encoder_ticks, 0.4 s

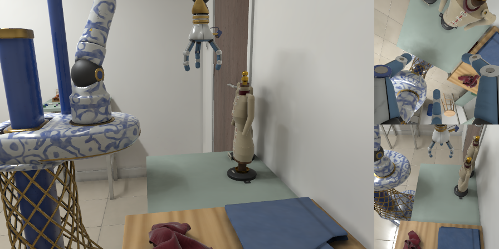R joints -59 21 -74 98 21 77 71, 466 4 449, 0 0 -100, 1 -100 0, 110, tips 0 -63 147, 55 32 146, -54 32 146. Torso joints 591. Base. Camera 260 -1120 533, 13 96 -26, 99 -14 -2
1376,2284,1211,3166,2283,2919,2853,110,0,-63,147,55,32,146,-54,32,146,591,0,0,2048

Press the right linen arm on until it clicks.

done
